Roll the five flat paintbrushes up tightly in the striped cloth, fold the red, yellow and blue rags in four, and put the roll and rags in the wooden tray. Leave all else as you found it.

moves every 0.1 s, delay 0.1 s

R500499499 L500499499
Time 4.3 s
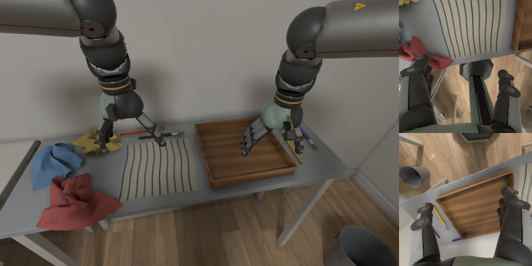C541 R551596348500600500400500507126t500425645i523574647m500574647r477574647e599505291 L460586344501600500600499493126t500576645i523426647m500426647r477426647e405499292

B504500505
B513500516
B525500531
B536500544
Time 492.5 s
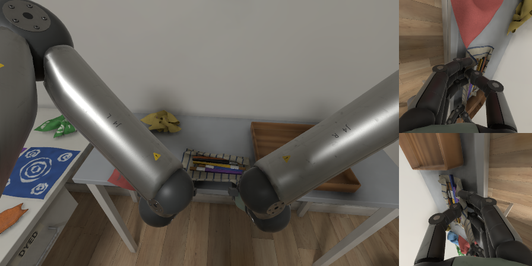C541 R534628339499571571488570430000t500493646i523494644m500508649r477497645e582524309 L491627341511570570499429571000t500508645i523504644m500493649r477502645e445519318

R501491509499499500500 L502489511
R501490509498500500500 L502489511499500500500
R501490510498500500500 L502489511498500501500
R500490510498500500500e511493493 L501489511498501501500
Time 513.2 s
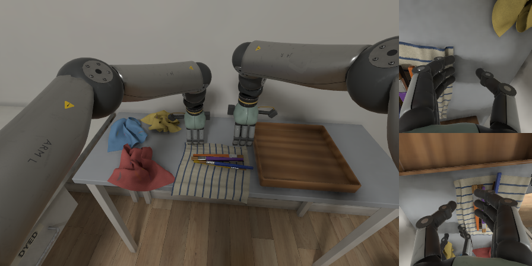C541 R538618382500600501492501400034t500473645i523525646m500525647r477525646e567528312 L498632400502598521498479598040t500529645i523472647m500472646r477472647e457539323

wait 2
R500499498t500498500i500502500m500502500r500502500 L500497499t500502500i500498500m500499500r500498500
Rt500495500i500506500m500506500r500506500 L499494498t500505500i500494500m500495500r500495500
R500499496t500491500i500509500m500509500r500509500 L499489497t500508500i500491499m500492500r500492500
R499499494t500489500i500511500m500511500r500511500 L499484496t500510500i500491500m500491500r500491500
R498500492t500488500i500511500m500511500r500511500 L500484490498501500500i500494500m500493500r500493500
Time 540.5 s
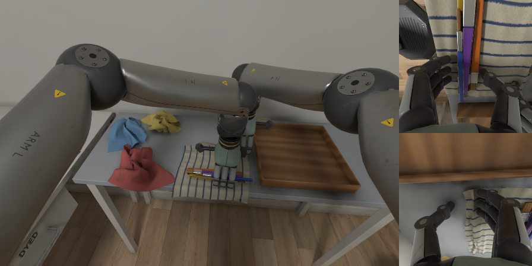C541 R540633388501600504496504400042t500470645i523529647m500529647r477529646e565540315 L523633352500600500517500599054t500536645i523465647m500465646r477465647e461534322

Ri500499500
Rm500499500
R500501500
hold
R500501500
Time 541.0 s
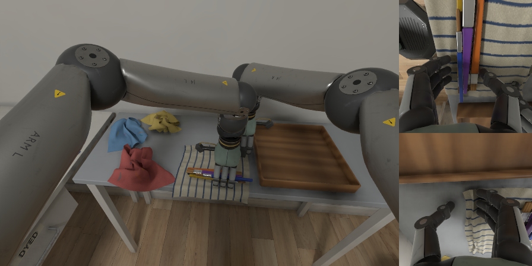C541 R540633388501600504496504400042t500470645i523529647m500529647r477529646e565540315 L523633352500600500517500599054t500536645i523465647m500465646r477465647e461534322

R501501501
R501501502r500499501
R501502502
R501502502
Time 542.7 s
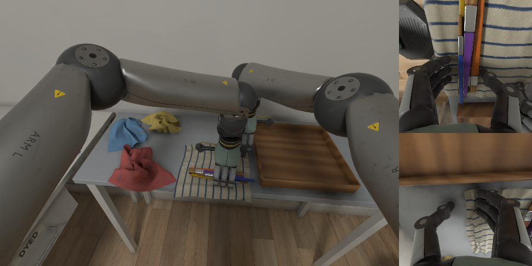C541 R541633390501600504496504400043t500469645i523530647m500530647r477529647e562542316 L523632352500600500517500599054t500537645i523465647m500464646r477465647e461533321

R500478488503501500500i500507500r500507500 L497478499501500499500
R501477478505503499500 L487479497505499498500
R501481470507503500500m500501500 L475485495508498498500
R499485466509502501500 L468490495509497497500
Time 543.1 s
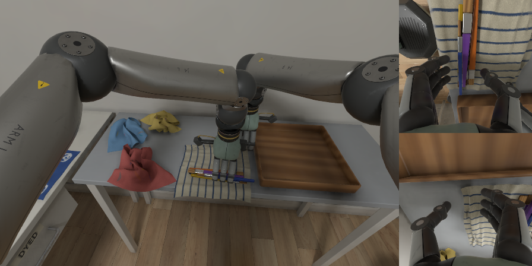C541 R541626386501600508494508401059t500462645i523538647m500538647r477537647e572533313 L521625352501600503516497599059t500539645i523462647m500462646r477462647e456529321

R498491463510500501500 L466494494510497496500e457491498
R497495462510500501500 L466496495510497497500
R498495462510500501500 L466496495510496497500
R498495462509500501500 L469496493511497496500
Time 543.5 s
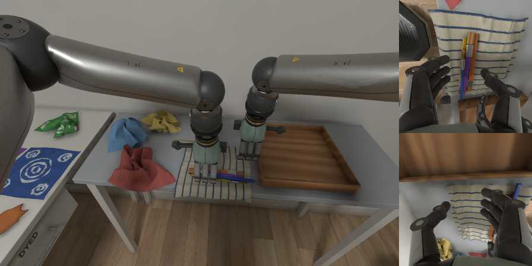C541 R542621371500597523492523403060t500461645i523538647m500538647r477538647e593526306 L507622351505598518511481598059t500539645i523462647m500462646r477462647e437524320

R497496462509500501500 L471498490512497496500
R494500463511500501500 L479501486513498497500
R493504463514500500500 L486504484514498498500
R492506464515501500500 L492506482515499498500
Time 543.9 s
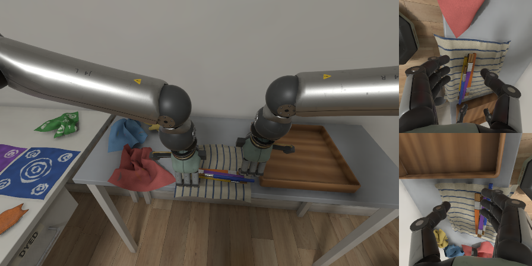C541 R540620356499592538491538408060t500461645i523538647m500538647r477538647e604525300 L496621348509593536505463593059t500539645i523462647m500462646r477462647e423524317

R492507465515501500500 L493506481515499498500
R491507464516501500500 L492507480515499497500e519500504
R490508466516501500500e456495519 L492508481515499497500e531500506
R492517474513501499500e440497523 L494514485514499498500e547503508
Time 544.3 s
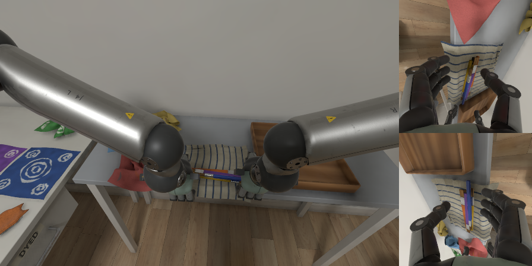C541 R537623340499581559489559420060t500461645i523538647m500538647r477538647e600525302 L492624340511582557502443582059t500539645i523462647m500462646r477462647e426524318

R494525485511501499500e436510524 L496521491512499499500e558507507
R497531495507501500500e452524520 L498526499508499499500e545517507
R499532503504501500500 L501528506505499499500e520525509
R500526511 L502523512e497524508
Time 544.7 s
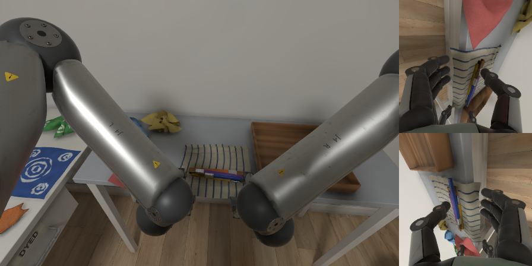C541 R535633334500570571489571430060t500461645i523538647m500538647r477538647e576528312 L491632337512570570500430571059t500539645i523462647m500462646r477462647e447527321

R501516516 L502514516e479518505
R502507514 L501506513e475511503
R501502508 L501502508
R500500503 L501499503
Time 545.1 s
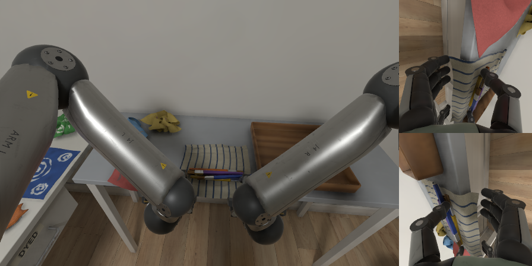C541 R535641340500569573488572432060t500460645i523538647m500538647r477538647e578536313 L491639343512569572499428569059t500539645i523462647m500462646r477462647e443535323

R500500501
hold
hold
hold
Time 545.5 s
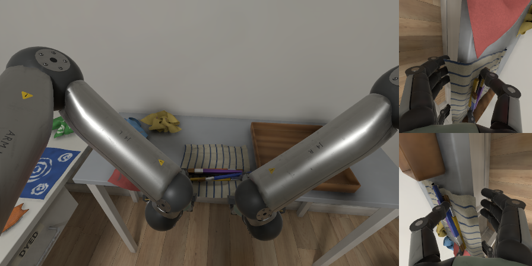C541 R535641341500569573488572432061t500460645i523538647m500538647r477538647e580536313 L491640344512569572499428569059t500539645i523462647m500462646r477462647e441535324

Rt500501500
hold
R500498498 L500498499
R499496498 L500496499
R499492498 L501492498
R499488498499499501500 L501489498
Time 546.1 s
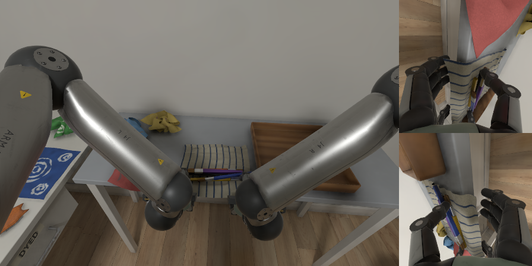C541 R535640341500569573488572432061t500460645i523538647m500538647r477538647e580535313 L491639344512569571499428570059t500539645i523462647m500462646r477462647e441535323

R499485498 L500486498500500501500
R500484497500500500500 L500485497
R500484497 L500486497
R499487497 L499488497
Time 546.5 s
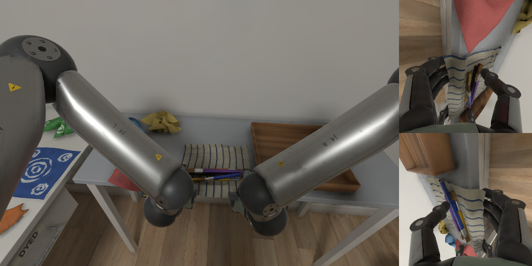C541 R535635340499569572488571431060t500460645i523538647m500538647r477538647e582530311 L491634344512569571500428570059t500539645i523462647m500462646r477462647e441530322

R499491497 L499491497
R499494498 L500495498
L500497499
hold
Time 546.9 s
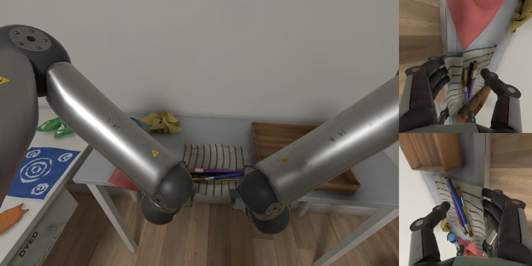C541 R535631340499569572488571431060t500460645i523538647m500538647r477538647e583527310 L491630343512569571500428570059t500539645i523462647m500462646r477462647e440527321

R500499499
hold
Rt500502500i500498500m500498500r500498500 Lt500498500i500502500m500502500r500502500
R500500498t500505500i500495500m500495500r500495500 L500500498t500495500i500505500m500505500r500505500
R499501497t500505500 L500501497
R499501497t500505500i500495500m500495500r500495500 L500502497t500495500i500505500m500505500r500505500
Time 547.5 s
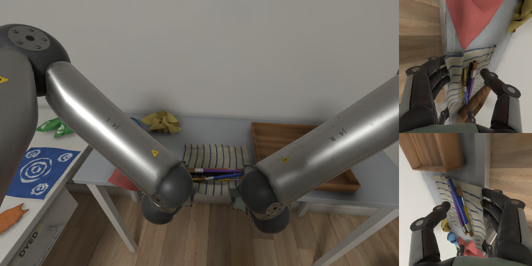C541 R535631340499569572488571431057t500462645i523536647m500536647r477536647e582527310 L491630343512569571500428570056t500538645i523464647m500464646r477464647e440527321

R499501497t500505500i500495500m500495500r500495500 L500501497t500495500i500505500m500505500r500505500
R500502497t500505500i500495500m500495500r500495500 L501501497t500495500i500505500m500505500r500505500
R500502497t500505500i500495500m500495500r500494500 L501501497t500495500i500505500m500505500r500506500
R499501497t500505500i500495500m500495500r500494500 L500501497t500495500i500505500m500505500r500506500
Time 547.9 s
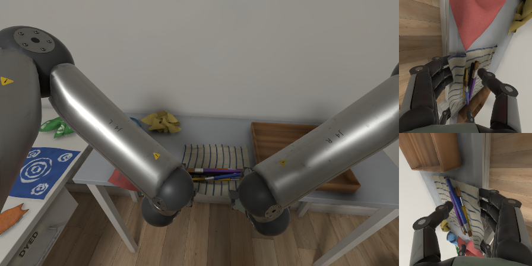C541 R535631339499569572488571431046t500467645i523531647m500530647r477530647e581528310 L491631342512569571500428570045t500533645i523470647m500469647r477470647e442528321

R499501497t500506500i500495500m500495500r500494500 L499501497t500494500i500505500m500505500r500506500
R499501497t500506500i500495500m500495500r500494500 L499502497t500494500i500505500m500505500r500506500
R500501497t500506500i500495500m500495500r500494500 L500502497t500494500i500505500m500505500r500506500
R500501497t500506500i500495500m500495500r500494500 L500501497t500494500i500505500m500505500r500506500
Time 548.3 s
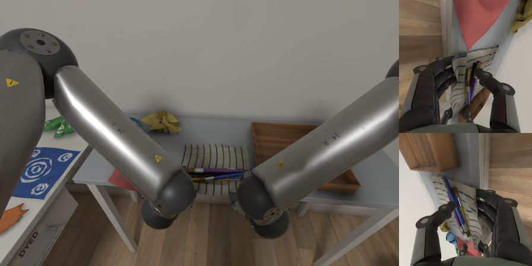C541 R534632338499569572489571431034t500473645i523525647m500525647r477523647e580529311 L491632341512569571500428570033t500527645i523475647m500475647r477476647e443529322

R499501496t500506500i500495500m500495500r500494500 L500501496t500494500i500505500m500505500r500506500
R499502496t500506500i500495500m500495500r500494500 L500502496t500494500i500505500m500505500r500506500
R499502496t500506500i500495500m500495500r500494500 L500502496t500494500i500505500m500505500r500506500
R499501497t500506500i500495500m500495500r500494500 L500501497t500494500i500505500m500505500r500506500
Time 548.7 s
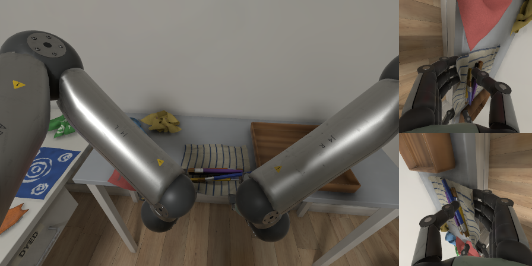C541 R534633337499569572489571431022t500480645i523519647m500519647r477516647e579529311 L491633340512569571500428570021t500520645i523481647m500481647r477483647e444530322

R499501497t500506500i500495500m500495500r500494500 L500501496t500494500i500505500m500505500r500506500
R499502497t500506500i500495500m500495500r500494500 L500502496t500494500i500505500m500505500r500506500
R499502496t500506500i500495500m500495500r500494500 L500502496t500494500i500505500m500505500r500506500
R500502496t500506500i500495500m500495500r500494500 L500501497t500494500i500505500m500505500r500506500
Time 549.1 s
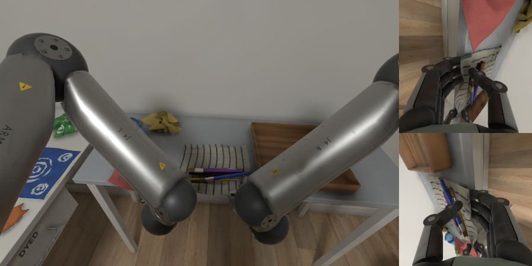C541 R534634336499569572488571431009t500486645i523513647m500513647r477509647e577530312 L491634339512569571499428570009t500513645i523487647m500487647r477490647e446530322

R499502496t500506500i500495500m500495500r500494500 L500501497t500494500i500505500m500505500r500506500e501499500
R499501497t500506500i500495500m500495500r500494500e497500500 L500501497t500494500i500505500m500505500r500506499e502496500
Rt500506500i500494500m500494500 L500501497t500494500i500505500m500505500e505495499
R500500498t500506499i500494500m500493499r500497499 Lt500494499i500506499m500507499e503496499
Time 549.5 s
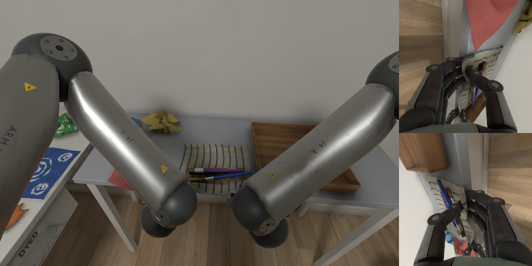C541 R534635335499569572488571431000t500492646i523508647m500509647r477503647e575531312 L491634339512569571500428570000t500508646i523493647m500491647r477497647e448530322

Rt500503499i500494500m500497499 Lt500497499i500506500m500503499
Rt500508496i500498498m500493497r500497498 Lt500493497i500502499m500506498r500502499
Rt500513494i500496498m500490496r500495498 Lt500488494i500503498m500508496r500505498
Rt500517492i500496497m500488495r500494497 L500499498500500500500t500484492i500504497m500511495r500507497
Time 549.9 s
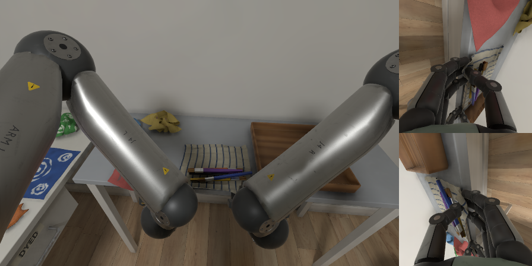C541 R534636335499569572488571431000t500493646i523501647m500509648r477500646e575531312 L491635338512569571500428570000t500507647i523498647m500490648r477499646e449529322

Lt500483492i500504498m500512495
Rt500513494i500498499m500489496r500497498
Rt500510495i500501500m500489496r500498499
Rt500511495i500501501
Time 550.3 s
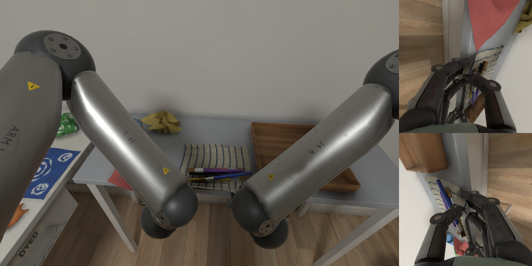C541 R534636335499569572488571431000t500495646i523498644m500510649r477498646e575531313 L491635338512569571500428570000t500505646i523502644m500489648r477502645e449529322

Rt500512494r500497498
Rt500513494i500499500m500488496r500496498
Rt500514493m500487495 L500499499
R500498499i500498499r500495498 L500498500
R500497500499500500500 L500497501499500500500
R500496501498500500500t500515492 L500496502498500500500
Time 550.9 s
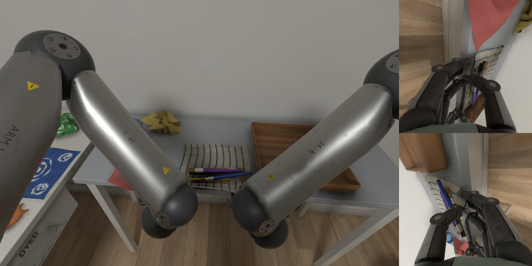C541 R534635335499569572489571431000t500495646i523498645m500510649r477498646e575531312 L492634338512569571500428570000t500504645i523503644m500489648r477502645e449529322

R500494502497500500500 L500494504497500500500t500486493
R500493503496500501500 L500492505496500500500
R500492504496500501500 L501491505496500500500
R500492504496500500500 L501491505495500500500
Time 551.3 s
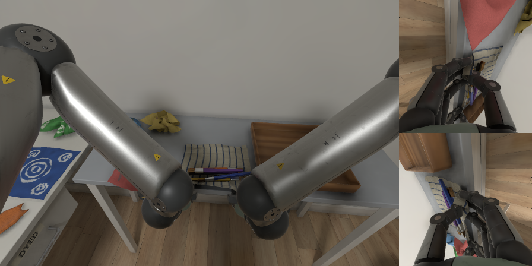C541 R534633336499573569488568428000t500495646i523497644m500510649r477498646e582528310 L492632340512572568500432573000t500504645i523503644m500488648r477503645e441527321

R500492505496499500500t500513493r500496498 L501491506495500500500
R500492505494499501500t500514493 L500491507494500501500
R500492505493500501500 L501491507493501501500
R500492505492500500500 L502491507493501501500
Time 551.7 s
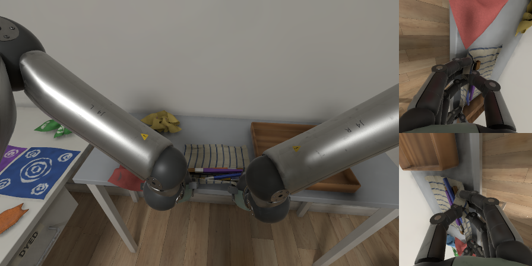C541 R534630339498577563489563423000t500495645i523497644m500511649r477497646e590525307 L492629343511578562500438578000t500504645i523503644m500488648r477503645e433524319

R500493505492499500500 L500492507493501501500e487493494
R500493506493499501500 L501492508492501501500e489493494
R501493506493499501500 L501491507492501501500e490496495
R501493506492499500500 L501491507492500501500e491498497
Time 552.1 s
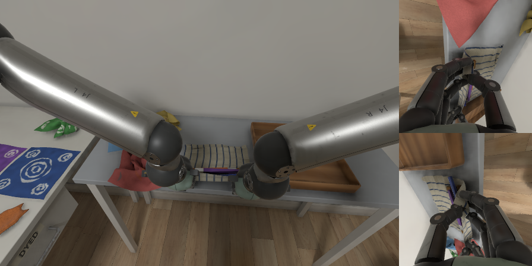C541 R534628341498584554489554416000t500495645i523497644m500511649r477497645e596523304 L492626347511584553502447585000t500504645i523503644m500488649r477503645e426520316

R500493506492500500500 L501492507493500501500
R500494506492500500500 L501493508493501502500
R500494507492499500500 L501492508492501502500
R501495508492499500500 L501492507492500502500
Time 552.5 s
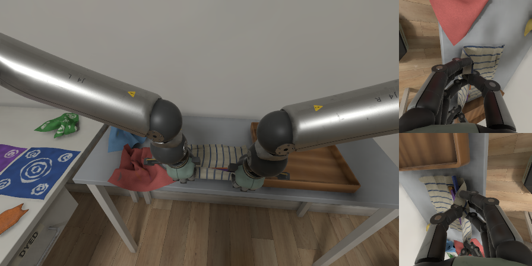C541 R534625344497590544490543410000t500496645i523497644m500511649r477496645e599522302 L493623350509590543504457590000t500504645i523503644m500488649r477504645e423519315

R501496508492500500500e498498500 L500493507492500501500
R501496507492500500500e497497500 L500494507493500501500
R500496505494500500500 L500495506494500501500
R500497503496500500500 L500496503495501501500
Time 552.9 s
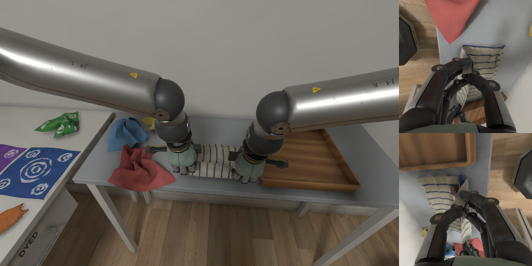C541 R534624348497595532491532406000t500496645i523497644m500511649r477496645e598521301 L493620353508595532505468595000t500503645i523503644m500488649r477504645e423518314

R501498502497500500500 L500497501
hold
L500499499
hold
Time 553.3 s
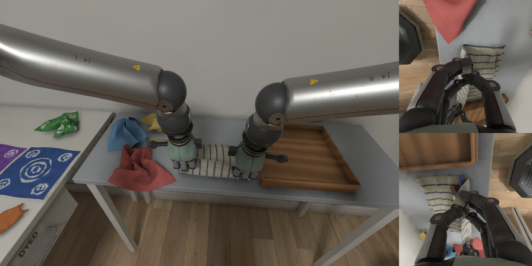C541 R534623349497596528491528404000t500496645i523497644m500511649r477496645e598521301 L493619354507596527506472596000t500503645i523503644m500488649r477504645e424518314

hold
hold
hold
hold
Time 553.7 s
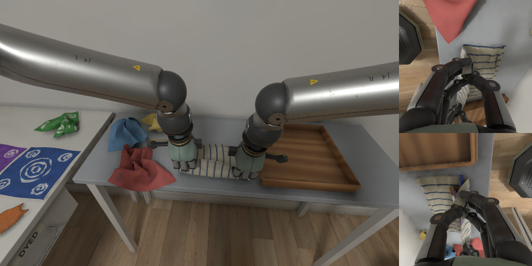C541 R534623349497596528491528404000t500496645i523497644m500511649r477496645e598521301 L493619354507596527506472596000t500503645i523503644m500488649r477504645e424518315

hold
hold
hold
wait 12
R500499500 L500499500499500500500
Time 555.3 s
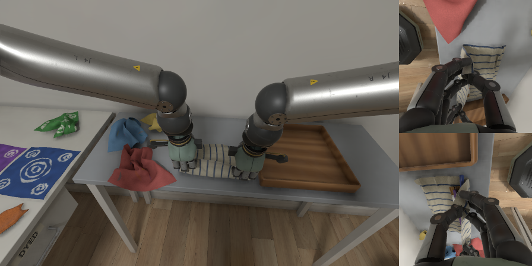C541 R534623349497596528491528404000t500496645i523497644m500511649r477496645e598521301 L493619354507596527506472596000t500503645i523503644m500488649r477504645e424518315

R500499501499500500500 L500500501
R500500502497500500500 L500500503498500501500
R500500504496500500500 L500500505496500501500
R501500506496500500500 L501501507495500501500
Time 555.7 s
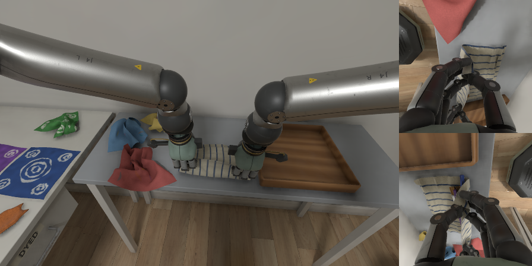C541 R534623350497597526491526404000t500496645i523497644m500511649r477496645e597521302 L493619355507596525506474596000t500503645i523503644m500488649r477504645e425518315

R501500507495500500500 L501501508495500501500
R501500506494499500500 L501501508495500501500
R501500506494499499500 L500501508495500502500
R501501507495500499500 L500502508495500502500
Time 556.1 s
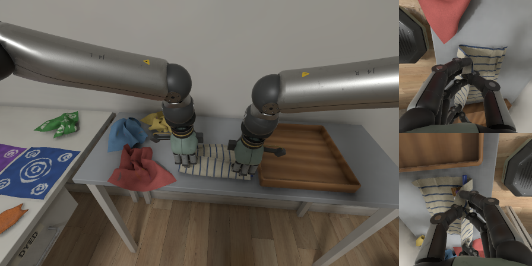C541 R535624352497598518492518402000t500496645i523497644m500511649r477496645e595522303 L494620359506598518507482598000t500503645i523503644m500488649r477504645e428520316

R501502506495500499500 L500503507495500502500
R501502506495500499500 L500504507495500502500
R501502506495500499500 L501505507496500502500
R500502505496500499500 L500505506496500502500
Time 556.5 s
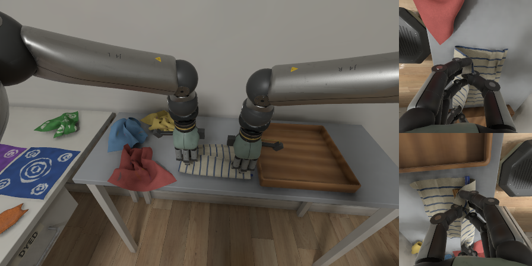C541 R535625356499599510492510401000t500496645i523497644m500511649r477496645e591523305 L494622362503599510508490599000t500503645i523503644m500488649r477504645e433522318

R500502505496500499500 L500505505495500502500
R501503505495500499500 L500505505495500501500
R501504505495501500500 L501506505496500501500
R500504504496500500500 L500506504496500501500
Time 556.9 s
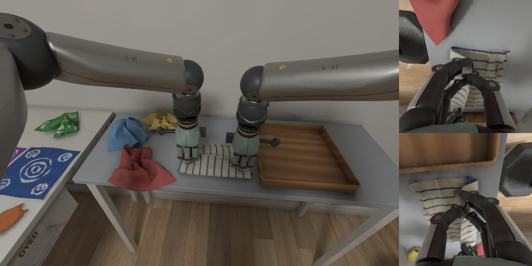C541 R535626358500600503492503400000t500496645i523497644m500511649r477496645e586525308 L494624365501600502508498600000t500503645i523503644m500488649r477504645e438524320

R501503502496500500500 L500505503496500501500
R500502501 L500503501
R500501500499500500500 L500501500499500500500
R500500499 L499500499
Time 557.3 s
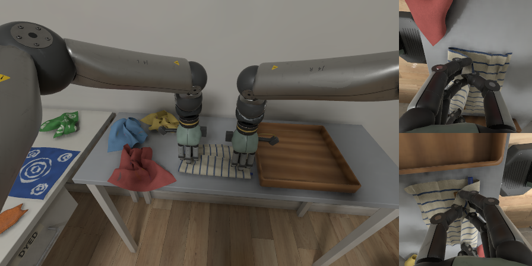C541 R535628359500600498492498400000t500496645i523497644m500511649r477496645e583526309 L494627366499600497508503600000t500503645i523503644m500488649r477504645e443526321

L499500499
hold
hold
hold
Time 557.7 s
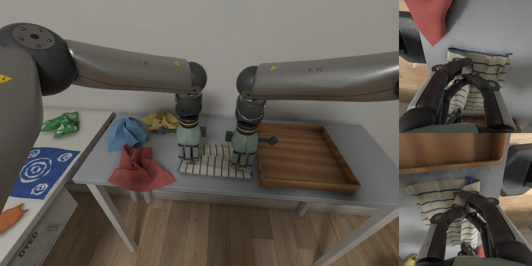C541 R535628360500600497492497400000t500496645i523497644m500511649r477496645e583527309 L494627366500600496508504600000t500503645i523503644m500488649r477504645e443527321

hold
hold
hold
hold
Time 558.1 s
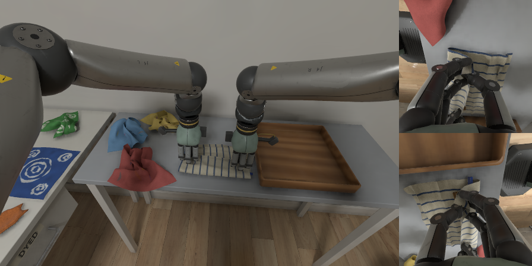C541 R535628360500600497492497400000t500496645i523497644m500511649r477496645e583527309 L494627366500600497508504600000t500503645i523503644m500488649r477504645e443527321

hold
hold
hold
hold
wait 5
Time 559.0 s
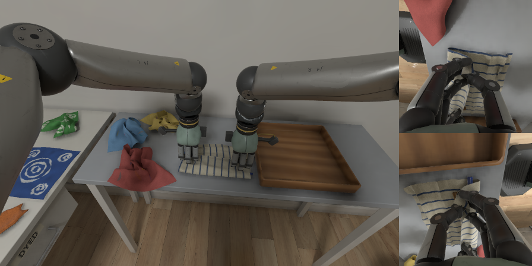C541 R535628360500600497492497400000t500496645i523497644m500511649r477496645e583527309 L494627366500600497508503600000t500503645i523503644m500488649r477504645e443527321

hold
hold
hold
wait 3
R501499500t500509495i500503501m500489496r500501500 L500499500501499500500t500492495i500496501m500511496r500499500
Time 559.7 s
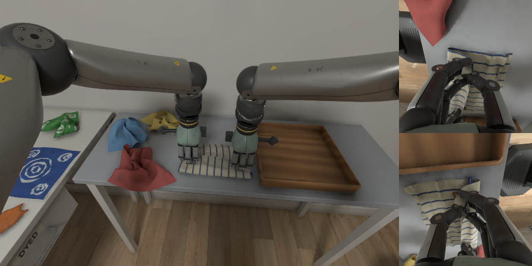C541 R535628360500600497492497400000t500496645i523497644m500511649r477496645e583527309 L494627366500600497508503600000t500503645i523503644m500488649r477504645e443527321

R501499501501501500500t500494499i500516503m500502498r500515502 L500499501t500507499i500484503m500499498r500485502
R500500503t500478500i500525503m500514498r500527502 L500499502501500500500t500523500i500475503m500487498r500472502
R500500505t500474500i500527501m500517498r500523501 L500499503t500527500i500474502m500483498r500477501
R500499506t500478500i500519500m500516499r500519500 L500499505i500481500r500480500
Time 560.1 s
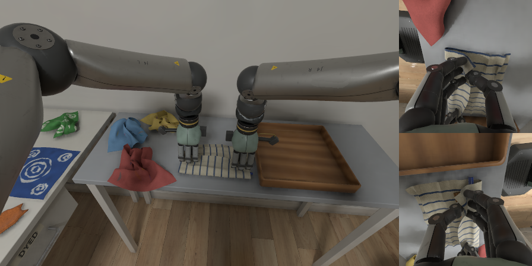C541 R535628361500600498492498400006t500491645i523510647m500514647r477508647e583527309 L494627367500600498507502600006t500509645i523490646m500485647r477492646e443527321

R501499506t500488500m500508500r500512500 L500499505i500490500
R501499507 L501499505m500497500r500493500
R501499508t500498500m500501500 L501499506
R500499508 L501499507
